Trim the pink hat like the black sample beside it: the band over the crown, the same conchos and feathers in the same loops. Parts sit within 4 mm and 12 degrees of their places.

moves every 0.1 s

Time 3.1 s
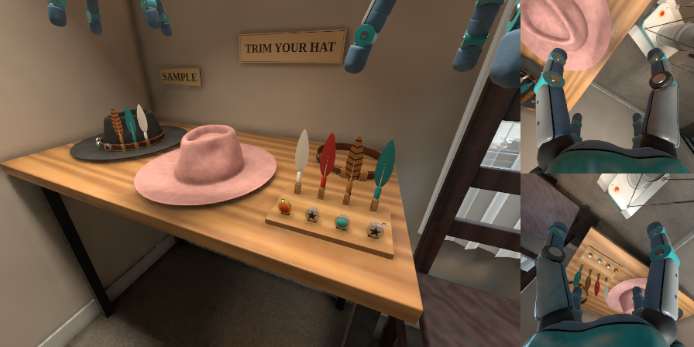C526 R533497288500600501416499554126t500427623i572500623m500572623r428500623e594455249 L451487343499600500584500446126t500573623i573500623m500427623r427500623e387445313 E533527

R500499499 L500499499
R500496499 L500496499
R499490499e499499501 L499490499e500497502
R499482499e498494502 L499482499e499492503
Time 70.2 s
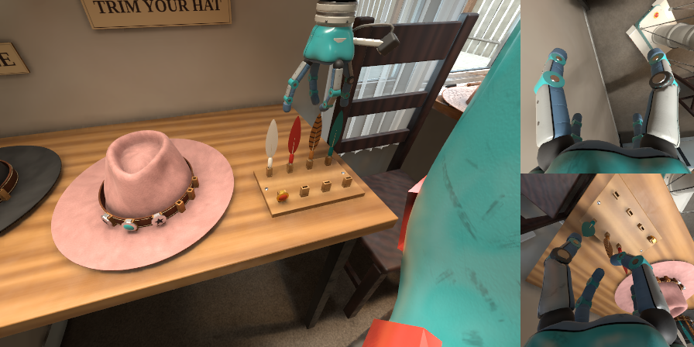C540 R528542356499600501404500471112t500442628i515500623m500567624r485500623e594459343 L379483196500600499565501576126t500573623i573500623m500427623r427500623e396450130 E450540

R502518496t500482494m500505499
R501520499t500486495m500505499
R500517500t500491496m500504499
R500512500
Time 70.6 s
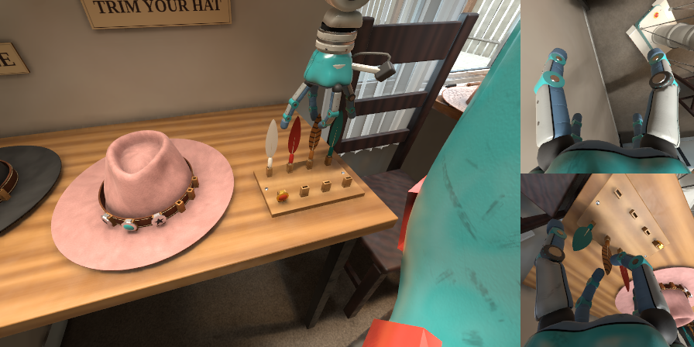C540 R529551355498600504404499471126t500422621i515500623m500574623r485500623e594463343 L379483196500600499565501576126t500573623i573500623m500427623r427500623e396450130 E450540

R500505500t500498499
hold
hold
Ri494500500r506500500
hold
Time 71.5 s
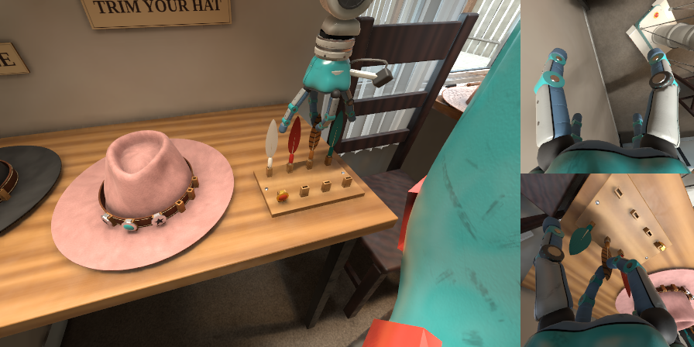C540 R529552355498600504404499471126t500420620i507500623m500575622r493500623e593465343 L379483196500600499565501576126t500573623i573500623m500427623r427500623e396450130 E450540

Ri498500499
Ri497500498r504500498
Ri495500497r505500497
Ri494500496r506500496
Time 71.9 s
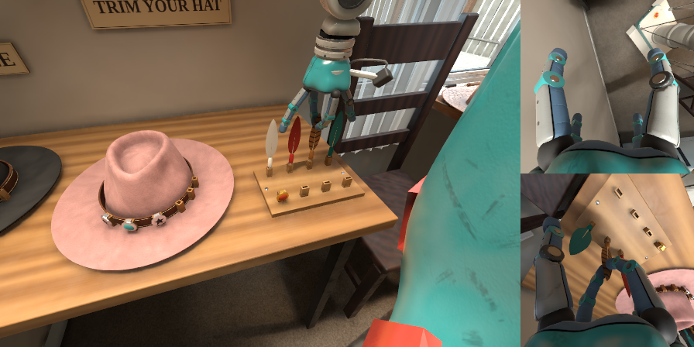C540 R529552355498600504404499471126t500420620i506500623m500575622r494500623e593465343 L379483196500600499565501576126t500573623i573500623m500427623r427500623e396450130 E450540

Ri494500496r507500496
Ri493500495r507500495
Rr508500496
R501494500
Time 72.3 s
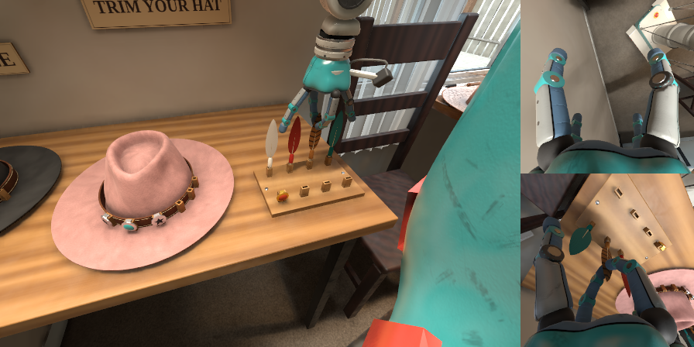C540 R529552355498600504404499471126t500420620i506500622m500575622r494500622e593465343 L379483196500600499565501576126t500573623i573500623m500427623r427500623e396450130 E450540

R500488500
R500482500
R500479498
R497481493500498500500
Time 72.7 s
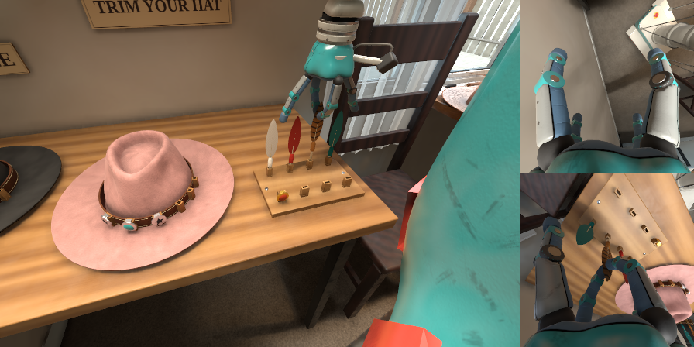C540 R529545355498600504404499471126t500420620i506500622m500575622r495500622e594460343 L379483196500600499565501576126t500573623i573500623m500427623r427500623e396450130 E450540

R490485486500495500500
R477491478500490500500
R463497472499486499500e475528516
R451499475499484499500e459536520
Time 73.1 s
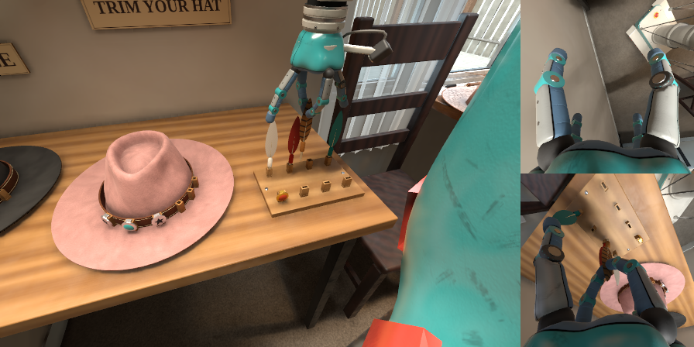C540 R519542346498600504409500458126t500420620i506500622m500575622r495500622e589466346 L379483196500600499565501576126t500573623i573500623m500427623r427500623e396450130 E450540

R443500479499482499500e450541519
R441502478499482499500e443538515
R442503475499482500500e439532509
R443504473499482500500
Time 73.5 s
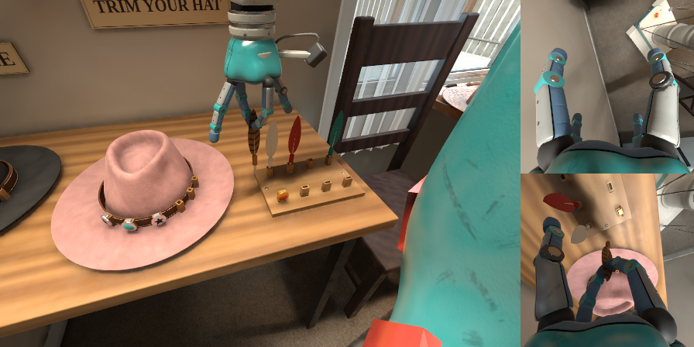C540 R493543336498600502424500435126t500420620i506500622m500575622r495500622e564481352 L379482196500600499565501576126t500573623i573500623m500427623r427500623e396450130 E450540

R444504474500482499500
R447504475500483499500
R452504477499485500500
R463502482499488500500
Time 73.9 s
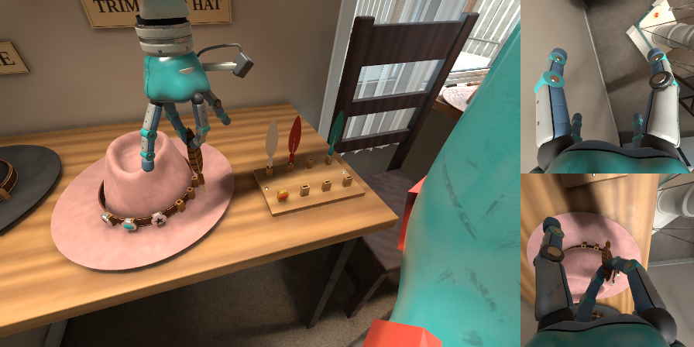C540 R470545325500600500443500418126t500420620i506500622m500575622r495500622e538489350 L379482196500600499565501576126t500573623i573500623m500427623r427500623e396450130 E450540

R475501488500491500500
R487500493500495501500
R496500497
R500499499
